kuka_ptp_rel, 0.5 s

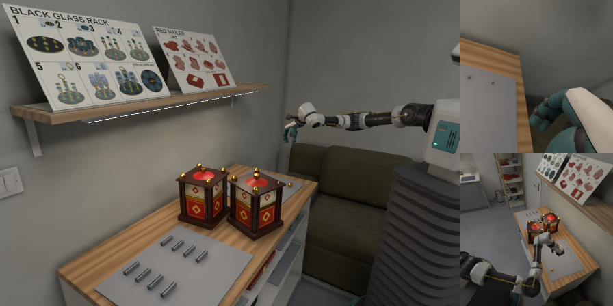R joints 4 73 106 36 -101 89, 384 -603 299, 0 -1 -100, 16 -99 1, 41, tips 14 19 124, 24 75 125, 6 75 125, -10 41 66, -22 39 59. Torso joints 443. Base. Camera 1091 669 724, -25 -91 -33, -96 27 0

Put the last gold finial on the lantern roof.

PTP_REL {A1 -0.25, A2 -6.85, A3 -14.47, A4 -7.07, A5 12.91, A6 -9.79}
GRIP(41.2)
